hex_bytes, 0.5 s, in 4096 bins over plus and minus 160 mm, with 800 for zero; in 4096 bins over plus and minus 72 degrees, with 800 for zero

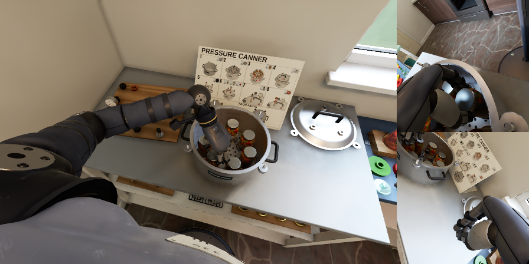R 487 442 142, -1 100 -1, -42 0 91, 0, tips 14 42 123, 24 50 126, 6 51 126, -10 42 60, -21 40 54. L 54 600 296, -1 100 0, -64 0 77, 39, tips 15 -19 124, 23 -72 125, 6 -72 125, -10 -42 56, -22 -41 51. Base. Head 25 57. Camera 725, 0 84 55, 100 0 0

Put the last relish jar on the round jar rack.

800800800800800800FFA8008008008008008008008008008008008008008008007FA7F88A2800800800C0D8008008008008008008008008007F57F17F1800800800800800800800800
